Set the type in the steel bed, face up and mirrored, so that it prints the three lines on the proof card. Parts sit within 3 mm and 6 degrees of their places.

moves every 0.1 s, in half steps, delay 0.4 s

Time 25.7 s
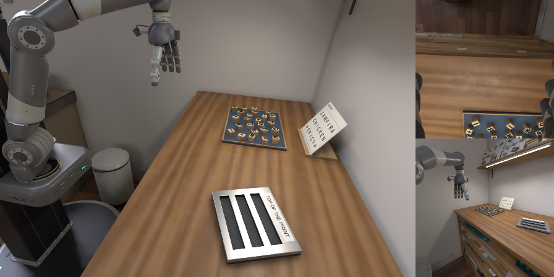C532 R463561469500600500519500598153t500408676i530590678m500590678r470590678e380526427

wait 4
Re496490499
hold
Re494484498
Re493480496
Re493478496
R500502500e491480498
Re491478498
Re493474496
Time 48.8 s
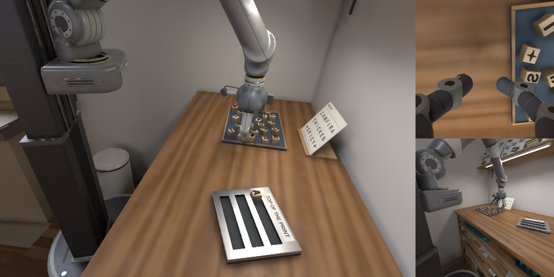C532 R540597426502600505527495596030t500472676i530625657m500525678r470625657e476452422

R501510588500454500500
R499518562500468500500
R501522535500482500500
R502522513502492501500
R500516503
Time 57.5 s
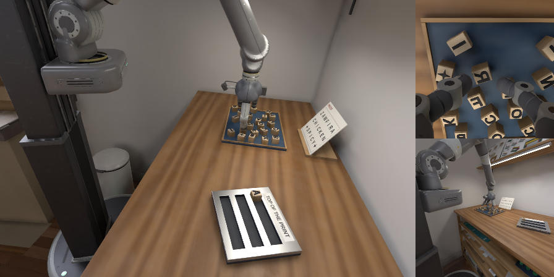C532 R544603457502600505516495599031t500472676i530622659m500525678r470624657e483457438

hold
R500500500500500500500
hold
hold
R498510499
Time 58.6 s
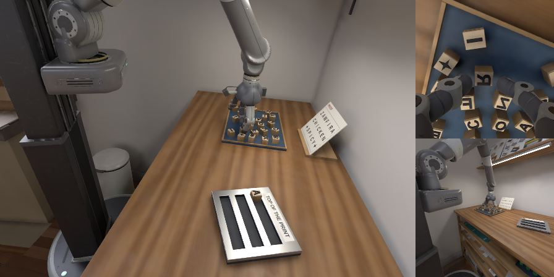C532 R544606456500600505486495599031t500472676i530622659m500525678r470624657e484459434

Rt500506500
Rt500502499m500498499
R498498499t500503499i500501499m500495498r500496504
R500492500i500498501r500493506
R500480500t500504499i500497502m500493498r500493506
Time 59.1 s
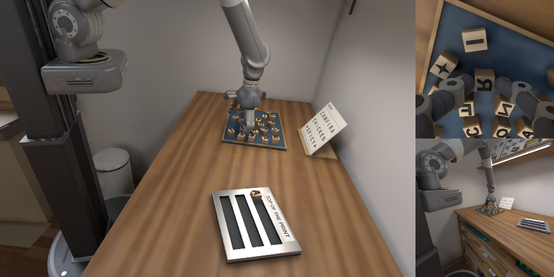C532 R544609456500600505486495599024t500475676i530622660m500522679r470624657e486462434

R500462500i500498501
R500448497500502500500i500501499r500496503
R499450486500508500500
R498462469502514501500i500504497r500496503
R499480441502526501500
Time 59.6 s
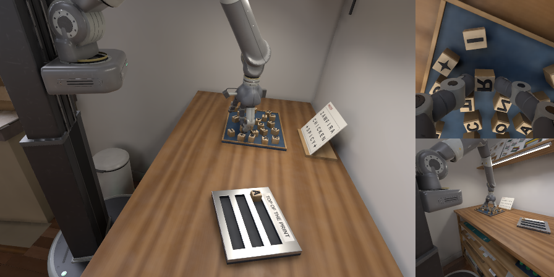C532 R544605456500600505485495599023t500476676i530615665m500521678r470618663e485460434

R497494415502538501500
R496500398502546501500
R498500387503552500500
R497500384503552500500
R495500384501552498500e489500464
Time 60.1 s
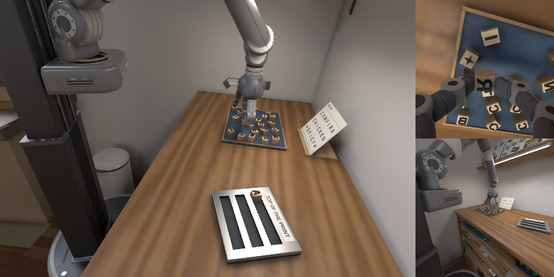C532 R544596446501600506502494600022t500476676i530614666m500521678r470614666e479453431

R496500385501552498500e489500467
R495498387501552498500
R496500385501552498500
R496500385501552498500
R496500385501552498500
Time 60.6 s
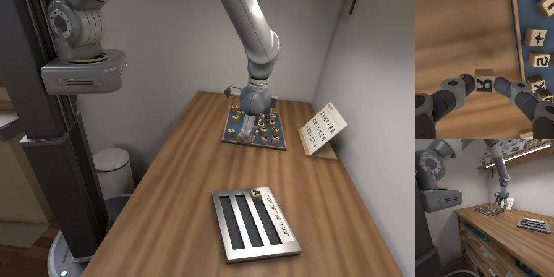C532 R543596415504600507549492587022t500476676i530615665m500521678r470613666e475452419

R495500387500552497500
R496500388500550497500
R495502395500548497500
R497508415500540497500
R498514438498528499500
